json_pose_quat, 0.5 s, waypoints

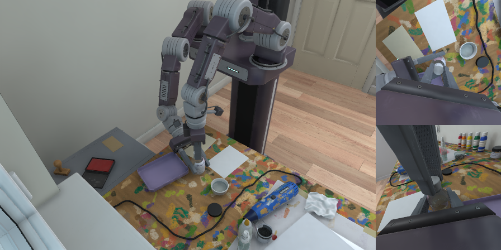R 481 221 38, 15 88 -44, 99 -17 0, 50. L 478 204 101, 0 0 -100, 62 79 0, 27. Camera 933 698 817, -49 -58 -65, -73 68 -5
{"right": {"position": [0.481, 0.221, 0.038], "rotation": [0.341, -0.650, -0.546, -0.404], "gripper": 0.050}, "left": {"position": [0.478, 0.204, 0.101], "rotation": [0.000, -0.326, -0.945, 0.001], "gripper": 0.027}}

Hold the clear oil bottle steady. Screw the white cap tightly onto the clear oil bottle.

{"right": {"rotation": [0.340, -0.650, -0.546, -0.404], "gripper": 0.044}, "left": {"position": [0.478, 0.205, 0.097], "rotation": [0.001, -0.683, -0.731, 0.001], "gripper": 0.018}}
